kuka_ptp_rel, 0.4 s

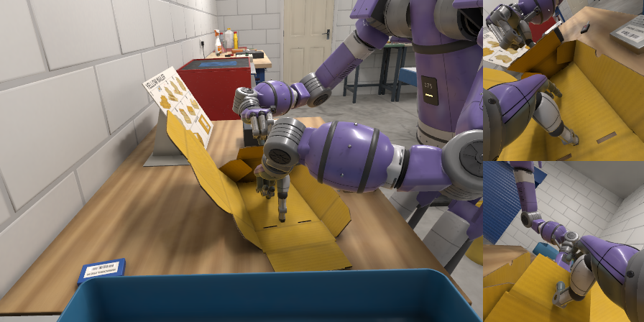R joints 50 33 -33 88 116 -66 -79, 452 -32 922, 0 67 -74, 0 74 67, 31, tips 16 15 107, 16 78 107, 6 44 74, -10 40 66. L joints 55 28 -40 88 71 -76 -56, 465 70 815, 1 0 -100, -3 100 0, 60, tips 15 4 124, 15 -99 125, 7 -44 74, -10 -40 66. Torso joints 456. Base. Camera 650 695 1210, -16 -90 -39, -98 19 -4

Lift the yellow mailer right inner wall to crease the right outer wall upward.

R: PTP_REL {A1 4.95, A2 9.20, A3 -0.54, A4 5.45, A5 -4.71, A6 -4.18, A7 9.71}
R: GRIP(30.4)
R: SET_thumb({thumb_x -0.1, thumb_y 2.3, thumb_z 0.1})
L: PTP_REL {A1 0.00, A2 -0.03, A3 -0.01, A4 -0.10, A5 0.01, A6 0.02, A7 -0.06}
L: GRIP(57.5)
